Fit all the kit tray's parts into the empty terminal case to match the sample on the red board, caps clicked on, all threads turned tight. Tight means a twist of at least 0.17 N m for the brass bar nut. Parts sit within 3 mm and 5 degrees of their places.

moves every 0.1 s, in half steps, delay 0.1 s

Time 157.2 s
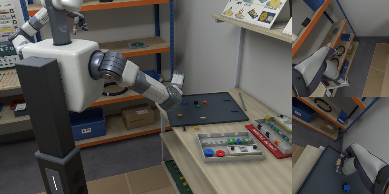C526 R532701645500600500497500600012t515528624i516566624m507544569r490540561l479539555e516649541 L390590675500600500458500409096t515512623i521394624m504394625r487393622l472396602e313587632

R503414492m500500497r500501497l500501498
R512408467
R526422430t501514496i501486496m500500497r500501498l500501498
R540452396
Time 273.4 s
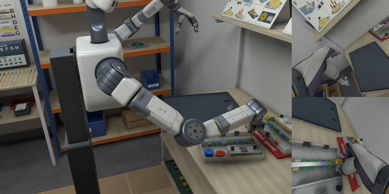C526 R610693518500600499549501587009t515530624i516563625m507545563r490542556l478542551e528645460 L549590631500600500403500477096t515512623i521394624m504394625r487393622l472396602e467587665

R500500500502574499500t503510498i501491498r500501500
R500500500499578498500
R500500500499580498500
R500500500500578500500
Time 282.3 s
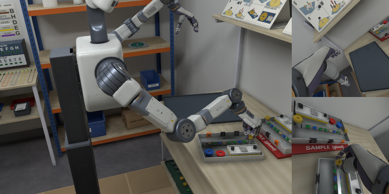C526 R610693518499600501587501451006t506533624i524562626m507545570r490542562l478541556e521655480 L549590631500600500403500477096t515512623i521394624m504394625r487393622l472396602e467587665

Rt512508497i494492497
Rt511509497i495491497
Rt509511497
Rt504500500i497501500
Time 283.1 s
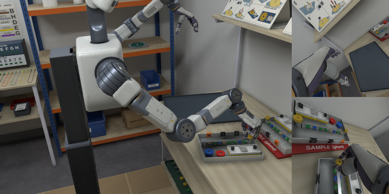C526 R610693518499600501587501451014t517527625i515568626m507545570r490542562l478541556e521655480 L548590631500600500403500477096t515512623i521394624m504394625r487393622l472396602e467587665

Rt485504500i513496500
Rt485507500i513493500
Rt492508499i507492499
Rt501509499i500491499
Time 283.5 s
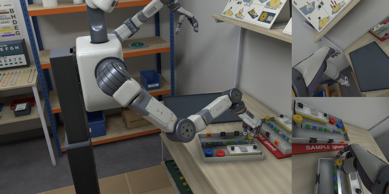C526 R610693518499600501587501451007t500532625i531562626m507545570r490542562l478541556e521655480 L549590631500600500403500477096t515512623i521394624m504394625r487393622l472396602e467587665

Rt507511499i495490498
Rt508510499i494490498
Rt508506500i495493498
Rt509506499
Rt510506498i495494497
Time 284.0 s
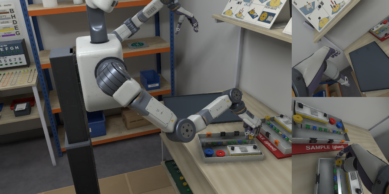C526 R610693518499600501587501451001t503535625i528559626m507545570r490542562l478541556e521655480 L548590631500600500403500477096t515512623i521394624m504394625r487393622l472396602e467587665

Rt511506498i494494497
Rt512506498i493494497
Rt512508498i494493497
Rt511509497i494492497
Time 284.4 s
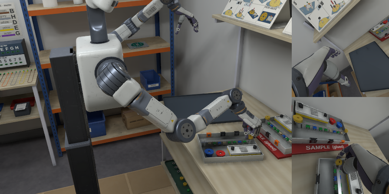C526 R610693518499600501587501451006t507532624i523562626m507545570r490542562l478541556e521655480 L549590631500600500403500477096t515512623i521394624m504394625r487393622l472396602e467587665

Rt510510497
hold
Rt503498500i498502500
Rt502496500i499505500
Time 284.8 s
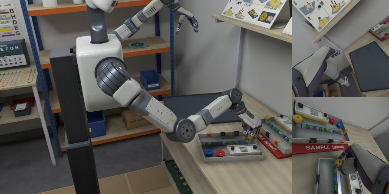C526 R610693518499600501587501451009t516530625i516564626m507545570r490542562l478541556e521655480 L549590631500600500403500477096t515512623i521394624m504394625r487393622l472396602e467587665

Rt499496500i500504500
Rt493498500i506502500
Rt487502500i512498500
Rt485506500i515494500
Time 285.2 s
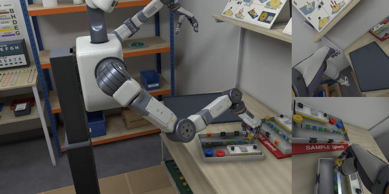C526 R610693518499600501587501451015t513526625i519568626m507545570r490542562l478541556e521655480 L549590631500600500403500477096t515512623i521394624m504394625r487393622l472396602e467587665

Rt489508499i510493499
Rt497509499i502492499
Rt505510499i496490498
Rt508510499i494489498
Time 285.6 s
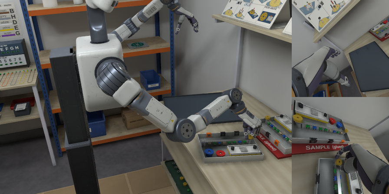C526 R610693518499600501587501451003t501534624i530560625m507545570r490542562l478541556e521655480 L549590631500600500403500477096t515512623i521394624m504394625r487393622l472396602e467587665

Rt509507500i495493499
Rt509506499
Rt509506499i495494497
Rt510506498i494494497
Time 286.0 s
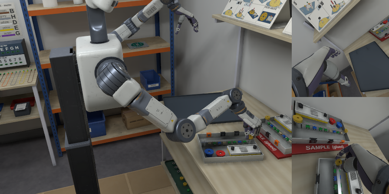C526 R610693518499600501587501451002t503535625i527559626m507545570r490542562l478541556e521655480 L548590631500600500403500477096t515512623i521394624m504394625r487393622l472396602e467587665

Rt511506498i494494497
Rt512507498i494493497
Rt512509497i495492497
Rt510510497i495491497
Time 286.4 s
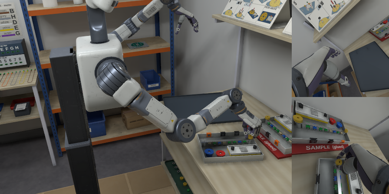C526 R610693518499600501587501451007t508531625i522562626m507545570r490542562l478541556e521655480 L549590631500600500403500477096t515512623i521394624m504394625r487393622l472396602e467587665

Rt509511497
Rt504500500i497501500
Rt503497500i499504500
Rt501496500i499504500
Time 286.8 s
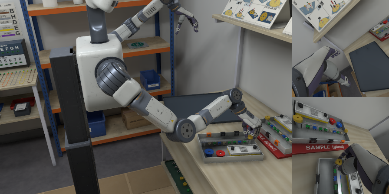C526 R610693518499600501587501451010t516530625i515564626m507545570r490542562l478541556e521655480 L549590631500600500403500477096t515512623i521394624m504394625r487393622l472396602e467587665

Rt496497499i504503499
Rt489500500i510500500
Rt484505500i514496500
Rt486507500i513493500
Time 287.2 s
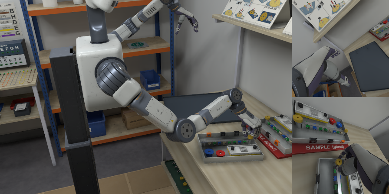C526 R610693518499600501587501451015t513526624i519568625m507545570r490542562l478541556e521655480 L549590631500600500403500477096t515512623i521394624m504394625r487393622l472396602e467587665

Rt494508499i506492499
Rt503510499i499491498
Rt508511499i494489498
Rt509507500
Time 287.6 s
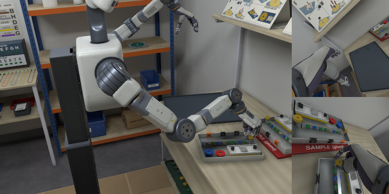C526 R610693518499600501587501451002t501535624i530559625m507545570r490542562l478541556e521655480 L549590631500600500403500477096t515512623i521394624m504394625r487393622l472396602e467587665

Ri495493498
Rt509506499i495494498
Rt510506498i494494497
Rt511506498i494494497
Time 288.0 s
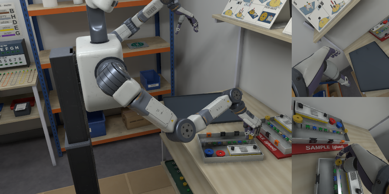C526 R610693518499600501587501451002t503535625i527559626m507545570r490542562l478541556e521655480 L548590631500600500403500477096t515512623i521394624m504394625r487393622l472396602e467587665

Rt512507498i494494497
Rt512508497i494493497
Rt511509497i494492497
Rt510510497
